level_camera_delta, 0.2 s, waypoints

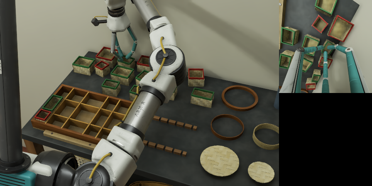R -98 856 1187, 4 100 9, 49 -10 86, 15, tips 0 -14 200, 12 7 199, -12 7 200. Base. Camera 920, -3 66 75, 100 4 0

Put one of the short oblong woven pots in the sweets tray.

R501502501501500500499t500501500i500500500m500500500 B500500500
